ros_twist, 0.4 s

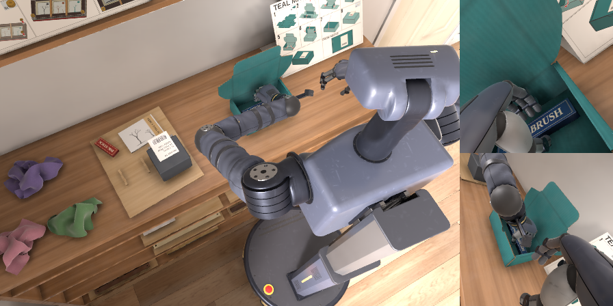R 398 -199 191, 11 14 -98, 64 75 18, 55, tips 15 11 124, 23 81 125, 6 81 126, -10 40 67, -21 39 59. L 534 -24 29, 22 2 -98, -97 -11 -22, 39, tips 15 -18 124, 21 -72 125, 4 -72 125, -12 -71 122, -28 -69 110. Base. Camera -151 394 1171, 41 -15 -90, -37 -93 -1

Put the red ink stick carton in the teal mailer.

right_twist: {linear: {x: 0.000, y: 0.000, z: 0.000}, angular: {x: 0.00, y: 0.00, z: 0.00}}
right_gripper: {position: 0.055}
right_thumb: {thumb_x: 0.000, thumb_y: 0.000, thumb_z: 0.000}
right_index: {index_x: 0.000, index_y: 0.000, index_z: 0.000}
right_middle: {middle_x: 0.000, middle_y: 0.000, middle_z: 0.000}
right_ring: {ring_x: 0.000, ring_y: 0.000, ring_z: 0.000}
right_little: {little_x: 0.000, little_y: 0.000, little_z: 0.000}
left_twist: {linear: {x: 0.002, y: 0.000, z: 0.137}, angular: {x: 0.00, y: 0.00, z: 0.00}}
left_gripper: {position: 0.039}
left_thumb: {thumb_x: 0.000, thumb_y: -0.007, thumb_z: 0.000}
left_index: {index_x: 0.000, index_y: -0.002, index_z: 0.000}
left_middle: {middle_x: 0.000, middle_y: -0.002, middle_z: 0.000}
left_ring: {ring_x: 0.000, ring_y: -0.005, ring_z: 0.000}
left_little: {little_x: 0.000, little_y: -0.019, little_z: 0.000}
cmd_vel: {linear: {x: 0.000, y: 0.000}, angular: {z: 0.000}}
